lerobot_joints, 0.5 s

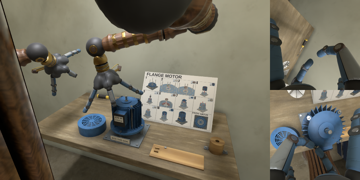R joints 12 86 -107 117 74 -87 -108, 490 57 191, 13 -16 -98, -81 -58 -1, 11, tips 0 -16 162, 143 0 160, 0 15 162, -142 0 161. L joints 97 60 -111 146 5 -81 -49, 581 410 289, 78 26 -57, -6 94 34, 24, tips 0 22 163, 144 0 160, 0 -22 163, -146 0 157. Torso joints 417. Base. Camera -138 -316 569, 85 35 -39, 37 -93 -2
{"right_j1.pos": 12.1, "right_j2.pos": 86.1, "right_j3.pos": -107.0, "right_j4.pos": 116.6, "right_j5.pos": 74.0, "right_j6.pos": -87.5, "right_j7.pos": -108.3, "right_grip.pos": 6, "right_thumb_x.pos": 0.0, "right_thumb_y.pos": -15.8, "right_thumb_z.pos": 162.4, "right_index_x.pos": 143.2, "right_index_y.pos": 0.0, "right_index_z.pos": 160.1, "right_middle_x.pos": 0.0, "right_middle_y.pos": 14.7, "right_middle_z.pos": 162.1, "right_ring_x.pos": -141.7, "right_ring_y.pos": 0.0, "right_ring_z.pos": 161.4, "left_j1.pos": 97.3, "left_j2.pos": 59.7, "left_j3.pos": -111.1, "left_j4.pos": 145.7, "left_j5.pos": 5.3, "left_j6.pos": -81.2, "left_j7.pos": -48.7, "left_grip.pos": 12, "left_thumb_x.pos": 0.0, "left_thumb_y.pos": 21.8, "left_thumb_z.pos": 163.0, "left_index_x.pos": 143.5, "left_index_y.pos": 0.0, "left_index_z.pos": 159.8, "left_middle_x.pos": -0.2, "left_middle_y.pos": -22.1, "left_middle_z.pos": 162.8, "left_ring_x.pos": -146.0, "left_ring_y.pos": -0.1, "left_ring_z.pos": 157.4, "t1.pos": 417.2, "forward.pos": 0.0, "left.pos": 0.0, "turn_left.pos": 0.0}

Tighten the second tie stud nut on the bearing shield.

{"right_j1.pos": 12.1, "right_j2.pos": 86.1, "right_j3.pos": -107.0, "right_j4.pos": 116.6, "right_j5.pos": 74.0, "right_j6.pos": -87.5, "right_j7.pos": -108.3, "right_grip.pos": 0, "right_thumb_x.pos": 0.0, "right_thumb_y.pos": -10.7, "right_thumb_z.pos": 160.8, "right_index_x.pos": 144.2, "right_index_y.pos": 0.0, "right_index_z.pos": 159.2, "right_middle_x.pos": 0.0, "right_middle_y.pos": 8.4, "right_middle_z.pos": 159.8, "right_ring_x.pos": -144.4, "right_ring_y.pos": 0.0, "right_ring_z.pos": 158.8, "left_j1.pos": 97.3, "left_j2.pos": 59.7, "left_j3.pos": -111.1, "left_j4.pos": 145.7, "left_j5.pos": 5.3, "left_j6.pos": -81.2, "left_j7.pos": -48.7, "left_grip.pos": 13, "left_thumb_x.pos": 0.0, "left_thumb_y.pos": 21.8, "left_thumb_z.pos": 163.1, "left_index_x.pos": 146.4, "left_index_y.pos": 0.0, "left_index_z.pos": 157.0, "left_middle_x.pos": -0.6, "left_middle_y.pos": -22.4, "left_middle_z.pos": 162.8, "left_ring_x.pos": -146.1, "left_ring_y.pos": -0.1, "left_ring_z.pos": 157.4, "t1.pos": 417.2, "forward.pos": 0.1, "left.pos": 0.1, "turn_left.pos": 0.0}
